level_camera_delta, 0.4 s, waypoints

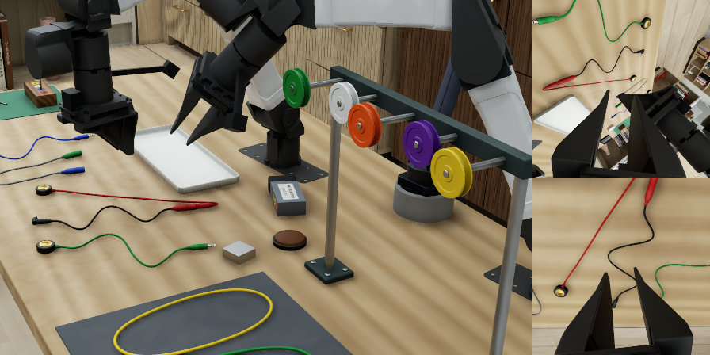R -222 528 1307, 3 100 1, 64 -1 -77, 28. L -113 455 1177, -62 75 21, -78 -62 -8, 27. Camera 645, 1 41 91, 100 -1 0

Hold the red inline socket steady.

R546538504502525497500 L558589583485540496501
